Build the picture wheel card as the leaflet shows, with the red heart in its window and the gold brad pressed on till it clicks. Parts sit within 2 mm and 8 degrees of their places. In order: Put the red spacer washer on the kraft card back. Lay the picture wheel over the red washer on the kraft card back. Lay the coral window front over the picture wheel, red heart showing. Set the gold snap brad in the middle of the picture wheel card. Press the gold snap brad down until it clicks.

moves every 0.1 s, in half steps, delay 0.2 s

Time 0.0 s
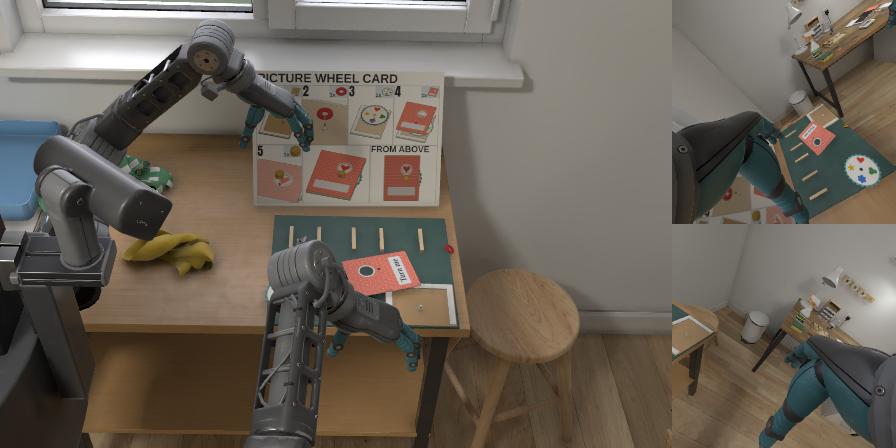C544 R521755439500600500600500499096t515488623i521606624m504606625r487607622e480725350 L477741548501600499400501500096t515512623i521394624m504394625r487393622e389755557

hold
R500496500 L500496500
R500488500e500488500 L500488500e500488500
R500476500e500476500 L500476500e500476500
R500466500e500464500 L500466500e500464500
R500456500e500460500 L500456500e503458501
R500448500e500456500 L500448500e505454502
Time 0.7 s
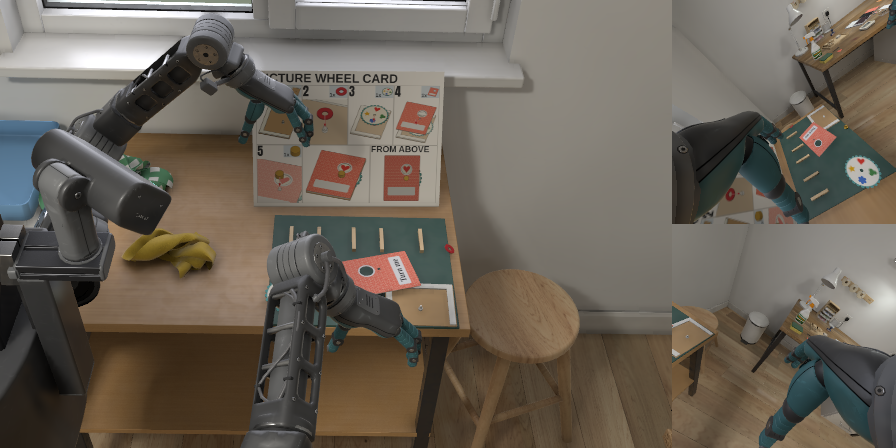C544 R521751439500600500600500499096t515488623i521606624m504606625r487607622e480722351 L477737548501600499400501500096t515512623i521394624m504394625r487393622e389753557

R500450500e501456502 L500450500e504454500
R500456500e500456500 L500456500e500456500
R500460500e500456500 L500460500e497458499
R500456500e500454500 L500456500e500456500
R500454500e500454500 L500454500e500454500
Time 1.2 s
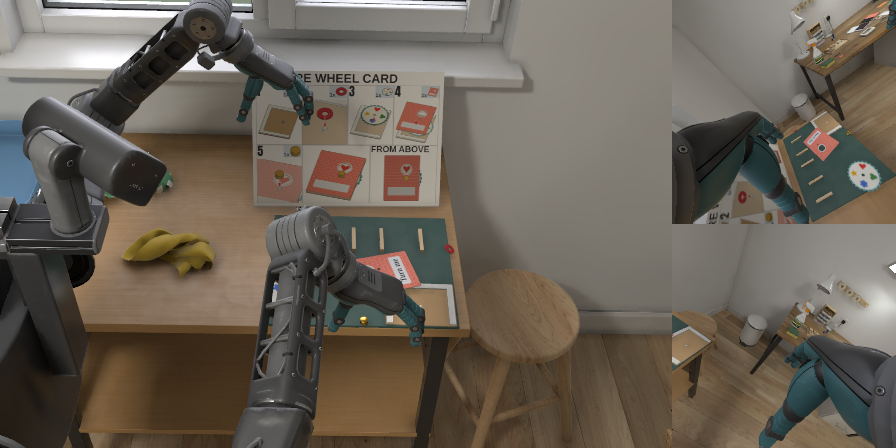C544 R521739439500600500600500499096t515488623i521606624m504606625r487607622e480711351 L477725548500600499400500500096t515512623i521394624m504394625r487393622e390741557

R500454500e500456500 L500456500e500454500
R500458500e500456500 L500458500e500456500
R500458500e500458500 L500458500e500458500
R500458500e500458500 L500458500e500458500
R500460500e500458500 L500460500e500458500
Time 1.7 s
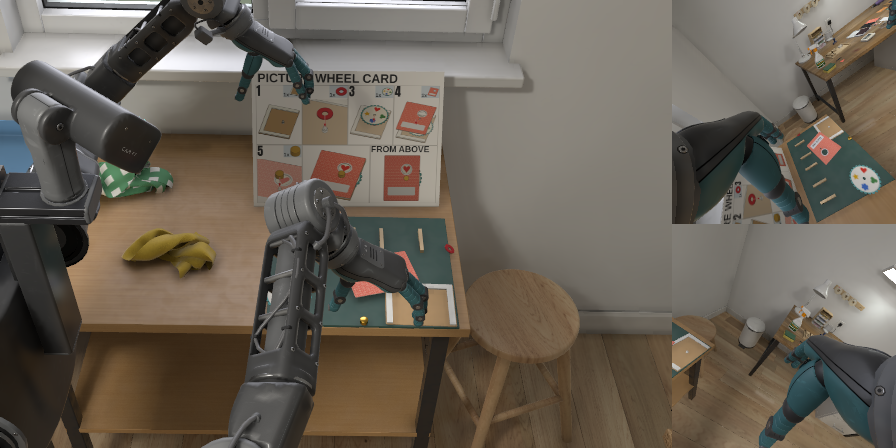C544 R521727439500600500600500499096t515488623i521606624m504606625r487607622e480699351 L477713548500600499400500500096t515512623i521394624m504394625r487393622e390729557

R500460500e500458500 L500460500e500458500
R500460500e500460500 L500460500e500458500
R500460500e500460500 L500460500e500460500
R500462500e500462500 L500460500e500462500
R500464500e500464500 L500464500e499464498
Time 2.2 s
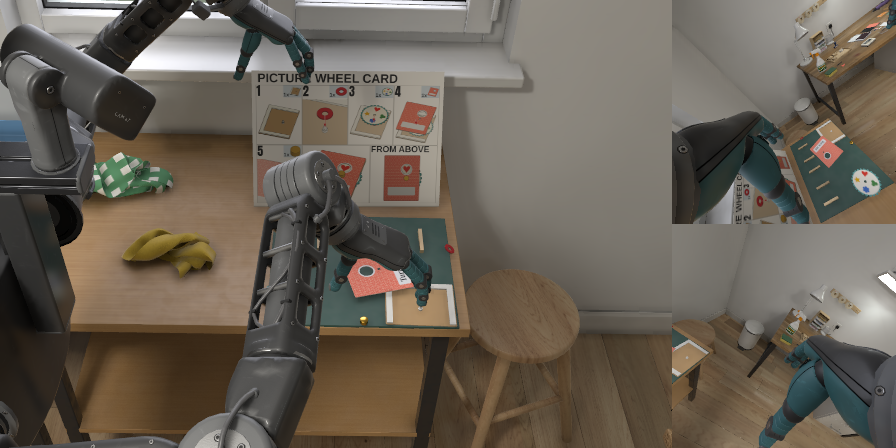C544 R521716439500600500600500499096t515488623i521606624m504606625r487607622e479688351 L477702548500600499400500500096t515512623i521394624m504394625r487393622e389718557

R500474500e502466499 L500474500e495468498
R500486500 L500486500e495480498
hold
hold
hold
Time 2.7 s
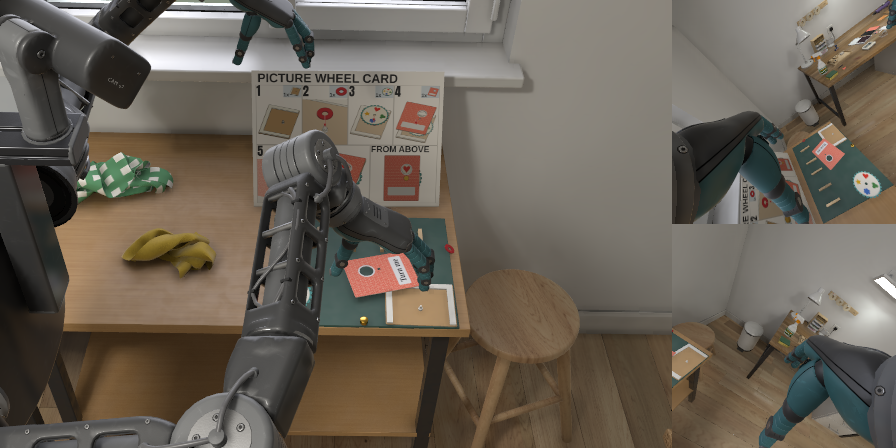C544 R521709439500600500600500499096t515488623i521606624m504606625r487607622e480679350 L477695548500600499400500500096t515512623i521394624m504394625r487393622e389709557

hold
hold
B500502498
B500508491
B500517481
B500527470
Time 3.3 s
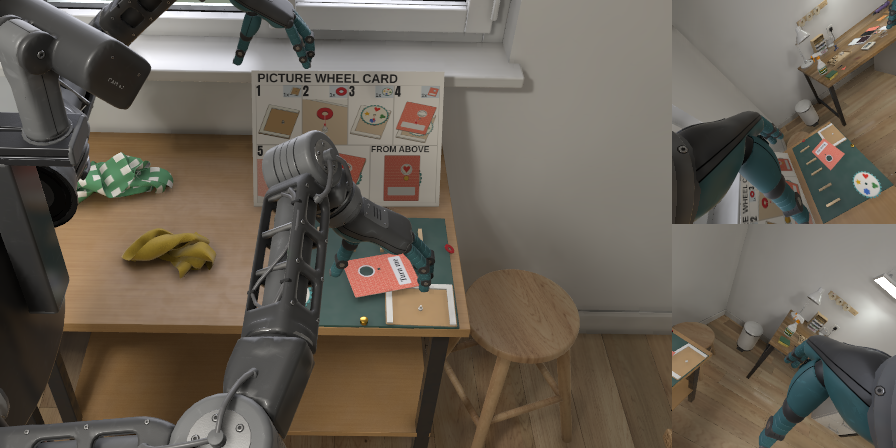C544 R521709438500600500600500499096t515488623i521606624m504606625r487607622e480679350 L477695548500600499400500501096t515512623i521394624m504394625r487393622e389709557

B499535460
B497543451
B496551444
B493558437
B489562432
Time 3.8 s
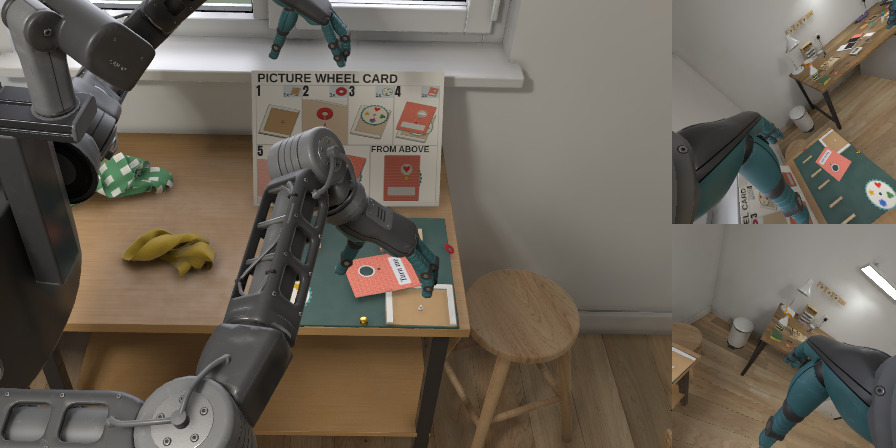C544 R522709437500600500599500485096t515488623i521606624m504606625r487607622e471679355 L494695552500600499401500515096t515512623i521394624m504394625r487393622e406709571

B486565428
B482567426
B478567425
B475565425
B472561427
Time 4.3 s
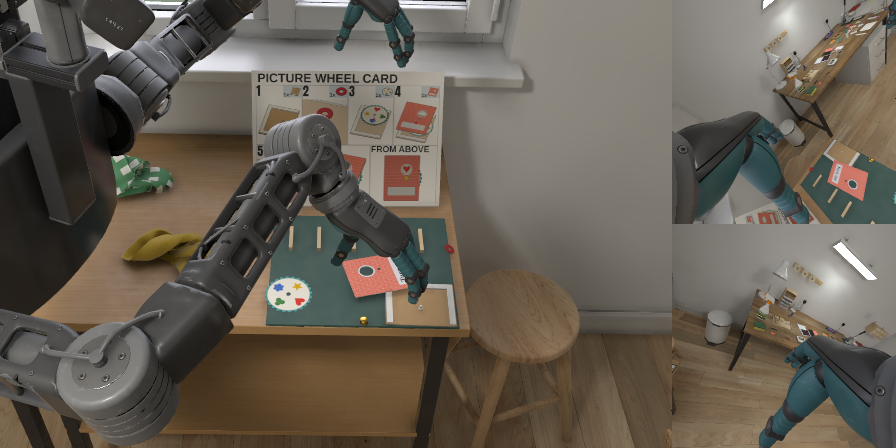C544 R519709438500600500592500460096t515488623i521606624m504606625r487607622e449679371 L521695556500600499408500540096t515512623i521394624m504394625r487393622e440709597

B470556431
B470550436
B471543442
B473536450
B477529458
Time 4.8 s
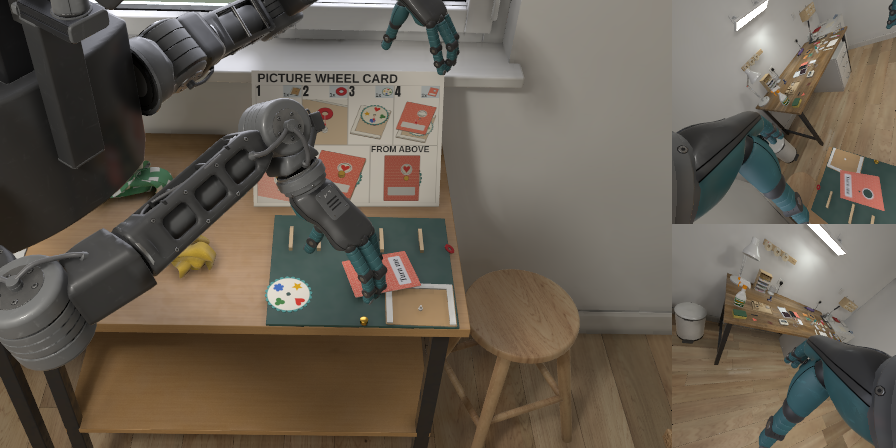C544 R507709440500600500579500438096t515488623i521606624m504606625r487607622e423679393 L539695554500600499421500562096t515512623i521394624m504394625r487393622e473709614

B482521467
B487514477
B493507488
hold
hold
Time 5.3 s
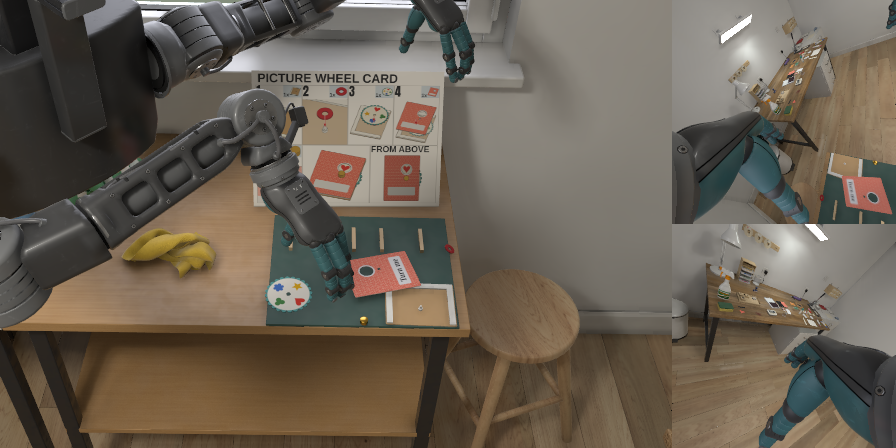C544 R498709442500600500570500429096t515488623i521606624m504606625r487607622e407679408 L544695550500600499430500571096t515512623i521394624m504394625r487393622e488709619

hold
hold
hold
Lm500501500
Li498500500m500515500r500508501
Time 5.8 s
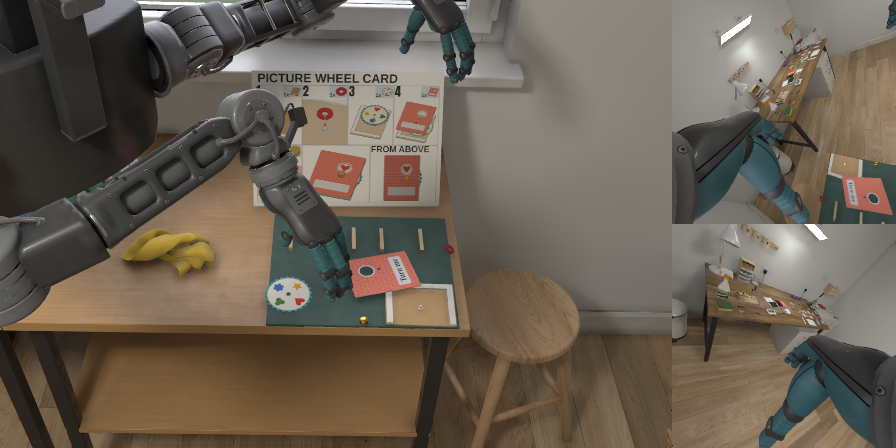C544 R498709442500600500570500429096t515488623i521606624m504606625r487607622e406679408 L544695550500600499430500571096t515512623i521394624m504394625r487393622e489709619

Li496500500m500547485r500538496
Li495500500m501555465r502563471
Lm502542453r502554450
Li498500500m502517464r503527454
Lm501505483r501505473
Lm501501495r500500491
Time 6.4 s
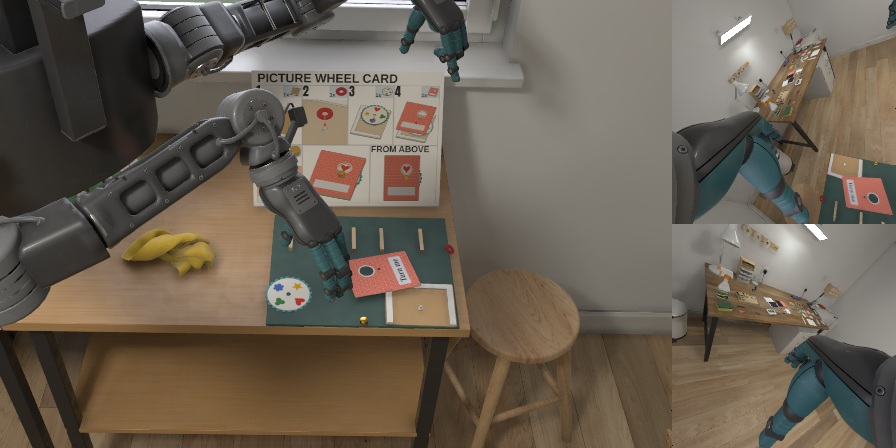C544 R498709442500600500570500429096t515488623i521606624m504606625r487607622e406679409 L544695550500600499430500571074t515512623i516395624m505452592r489456594e489709619

Lr500499495
L503512501t500489501i500511501m500500499
L509536501500502504500
L516566502499504509500t500487501i500513500
L521592504498506512500t500490497i499513489
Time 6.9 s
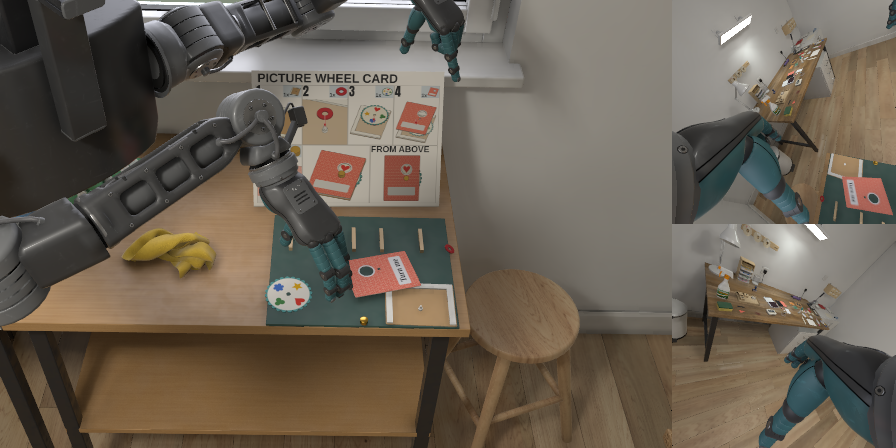C544 R498709442500600500570500429096t515488623i521606624m504606625r487607622e406679409 L544696550500600499430501571068t515510624i515398625m506456575r490460566e489710619

L526608505499508513500t500488490i500514484
L526616505499508513500t501487483i501511485e474522511
L528616504497508514500i502510492e478516509
L526618506497508514500t501490491i501509497e486512503
L526616506498508512500t499496498i500502499e492508501
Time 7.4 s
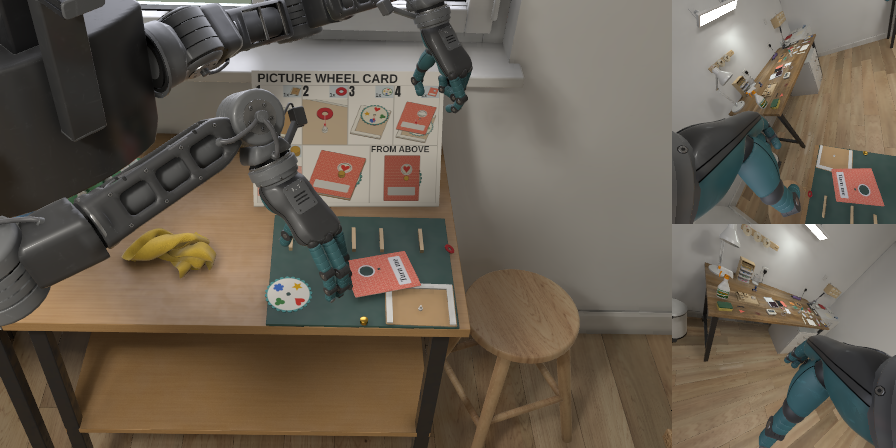C544 R498709442500600500570500429096t515488623i521606624m504606625r487607622e406679409 L550720550489599499435494575034t516488615i516421610m506456574r490460566e483716621

L526616505498508512500t500489497i501508497m500500498r500500498e500502500
L526616505499508513500t500497499i500502500m500501500r500500501
L528616506499508513500m500500501r500500501
L528614506496508512500t501501501m500500501
L528616504496508512500t501496499i501505498m500500499r500500499
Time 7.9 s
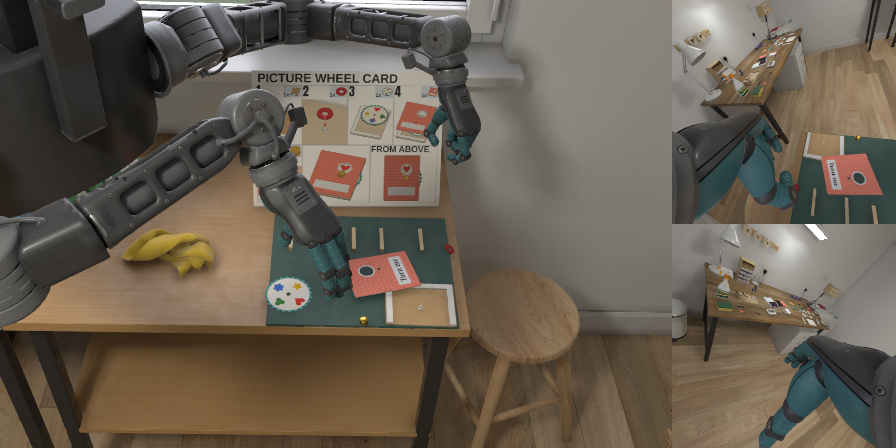C544 R498709442500600500570500429096t515488623i521606624m504606625r487607622e406679409 L557751551476597498442487580017t516476606i517432606m506457573r490460565e482718621

L523600504498506512500t501488496i502512495m500500497r500500497e540476477
L519574503499504509500t500499500i500499501m500500501r500501500e535474479
L514556503500504504500t500503501m500500501r500500501e535474479
L512552502500504504500e534474477
L512550504500502504500e530478477
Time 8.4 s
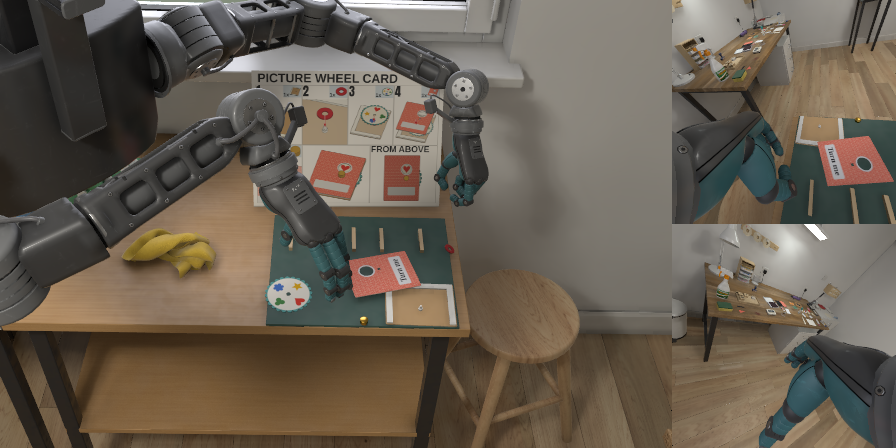C544 R498709442500600500570500429096t515488623i521606624m504606625r487607622e406679409 L563778552464593498449482584007t517469604i518438605m506457572r490460564e492713615

L513548505500502504500e519508477
L510548504500502504500e507548475
L507550501500502504500e501568471
L506550500500502504500
L506552500500502504500
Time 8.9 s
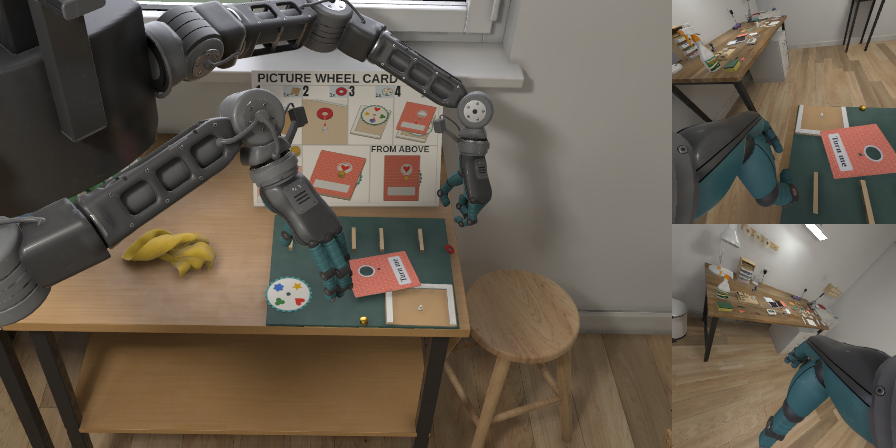C544 R498709442500600500570500429096t515488623i521606624m504606625r487607622e406679409 L566791553460592498452481586016t517475606i517431608m506457574r490460566e498714609

L506556500500502504500
L504556500501502502500
L502552499501502502500
L501544502
L500536500
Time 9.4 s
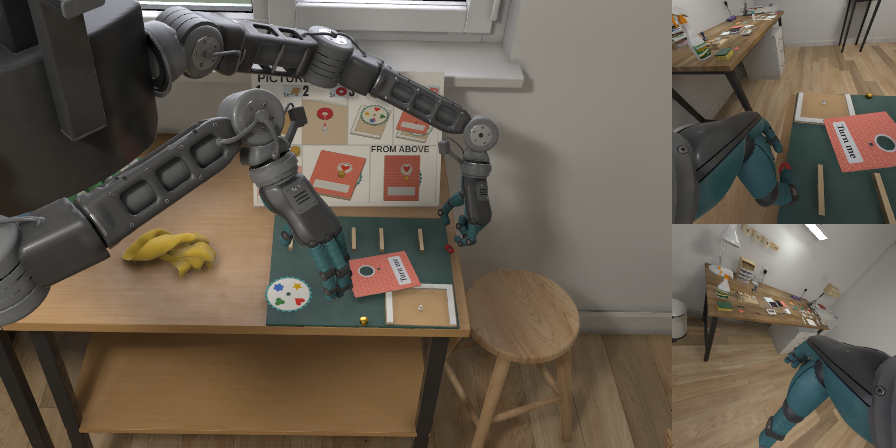C544 R498709442500600500570500429096t515488623i521606624m504606625r487607622e406679409 L568806553456590499455479587017t517475606i517431608m506457574r490460566e499730598

L500520500
L500508500
hold
hold
hold
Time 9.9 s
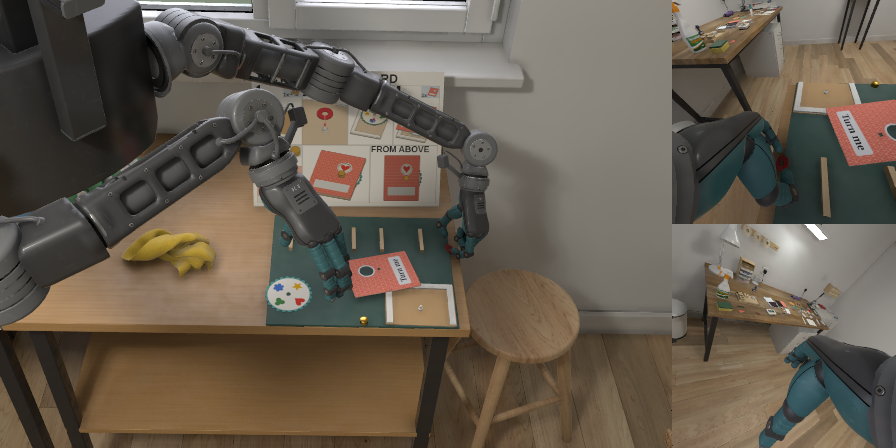C544 R498709442500600500570500429096t515488623i521606624m504606625r487607622e406679409 L568813553456590499455479587017t517475606i517431608m506457574r490460566e500733595

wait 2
L504506498496500502500
L507512495494498502500
L504514494
L502512499
hold
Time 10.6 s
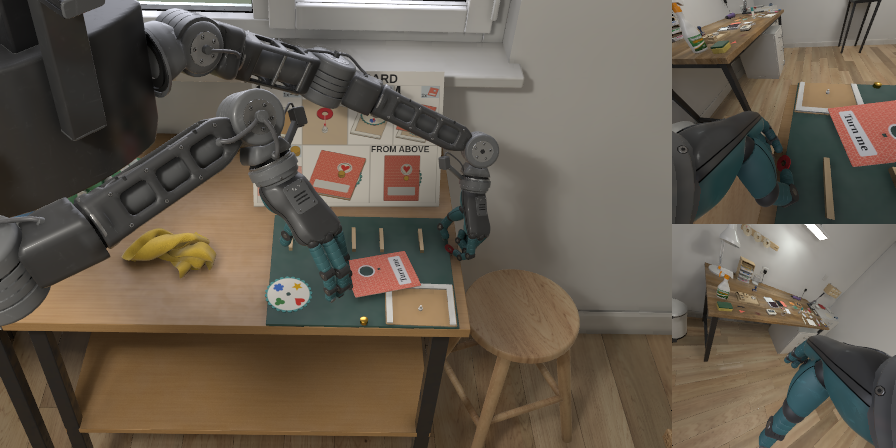C544 R498709442500600500570500429096t515488623i521606624m504606625r487607622e406679409 L569814552455589496454481587017t517475606i517431608m506457574r490460566e500734592

L500502500
hold
Lt500496501i500505500
hold
Lt500496500i501505500
Lt500497500i501505500
